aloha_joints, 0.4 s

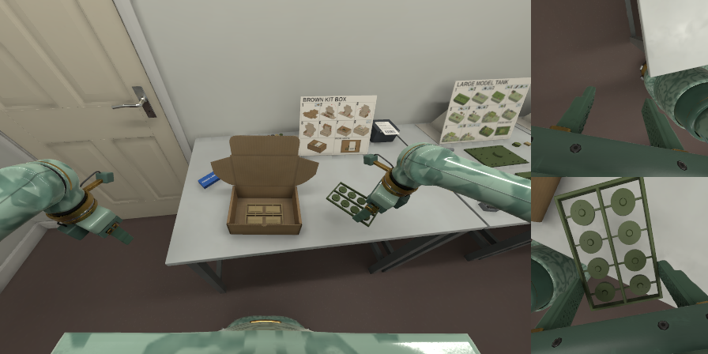R joints 62 67 -70 117 101 -91 29, 420 -300 939, 11 12 -99, 72 -70 -1, 93. L joints 2 66 1 128 113 -127 59, 326 387 954, 0 0 -100, -34 -94 0, 60. Torso joints 365. Base. Head 0 49. Camera 135 0 1399, 66 0 -75, 0 -100 0
[0.026, 1.149, 0.010, 2.232, 1.976, -2.213, 1.037, 0.54, 1.085, 1.175, -1.214, 2.036, 1.765, -1.590, 0.507, 0.85, 0.365, 0.000, 0.000, 0.000, 0.002, 0.849]

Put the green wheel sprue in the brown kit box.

[0.025, 1.149, 0.012, 2.231, 1.976, -2.213, 1.035, 0.54, 1.189, 0.855, -1.304, 1.966, 1.777, -1.704, 0.473, 0.80, 0.365, 0.000, 0.000, 0.000, 0.003, 0.849]
